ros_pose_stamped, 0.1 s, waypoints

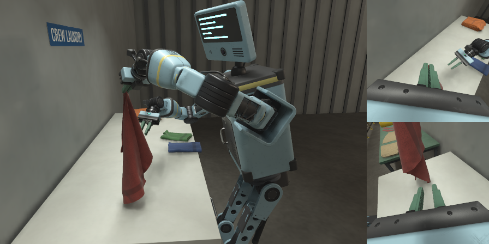R 507 -78 1068, 30 79 -54, 95 -29 11, 22. L 539 127 1323, 54 -61 -58, -82 -54 -19, 3. Base. Camera 356 1134 1489, -4 -95 -29, -100 5 -2
right_pose: {position: {x: 0.5071, y: -0.0776, z: 1.0682}, orientation: {x: -0.689, y: -0.542, z: -0.412, w: 0.247}}
right_gripper: {position: 0.0219}
left_pose: {position: {x: 0.5394, y: 0.1274, z: 1.3227}, orientation: {x: 0.762, y: -0.459, z: 0.436, w: 0.137}}
left_gripper: {position: 0.0025}
base: {forward: 0.0000, left: 0.0000, turn_left: 0.000}

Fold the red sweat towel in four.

right_pose: {position: {x: 0.5066, y: -0.0782, z: 1.0567}, orientation: {x: -0.690, y: -0.543, z: -0.411, w: 0.244}}
left_pose: {position: {x: 0.5402, y: 0.1258, z: 1.3228}, orientation: {x: 0.777, y: -0.435, z: 0.437, w: 0.129}}
left_gripper: {position: 0.0003}
base: {forward: 0.0002, left: 0.0002, turn_left: 0.000}
